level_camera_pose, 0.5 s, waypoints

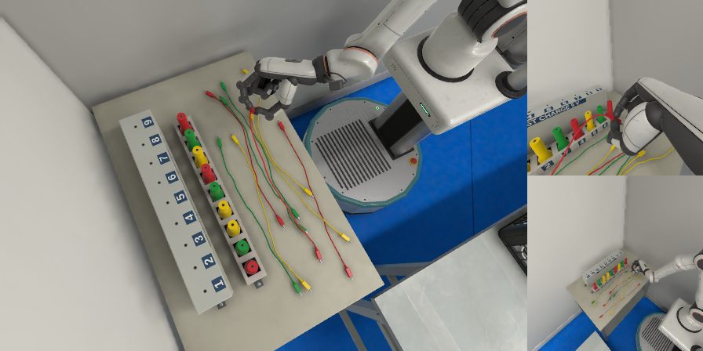R 19 697 403, -48 75 -45, -83 -22 52, 0, tips 24 53 154, 26 80 157, 9 64 89, -15 61 80, -31 59 72. Base. Camera 891, 7 95 31, 100 -7 0
R505674351452575455417478552000t500500500i500500500m500500500r500500500l500500500 B500500500

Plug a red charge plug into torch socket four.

R478679323429535439433495574000t504522488i504479487m500500501l501500500
